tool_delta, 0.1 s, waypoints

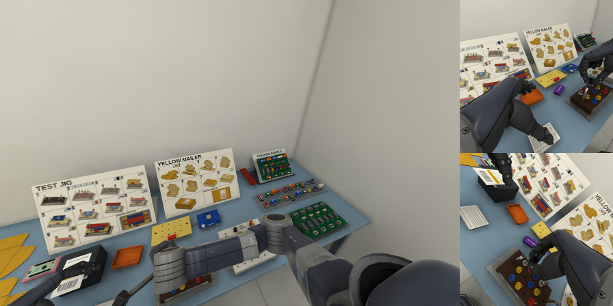R -211 590 227, 0 100 0, -65 0 76, 9, tips 15 35 124, 24 57 126, 6 59 125, -10 43 56, -22 42 51. L -414 567 161, 53 83 19, 6 19 -98, 96, tips 15 12 123, 21 -106 124, 4 -106 125, -13 -107 122, -28 -104 102. Base. Camera 714, 0 53 85, 100 0 0

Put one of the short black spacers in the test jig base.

R519503500500500500491t502512496i498492497m500496498r500500500l501498501 L501500500500499500500 B500500500
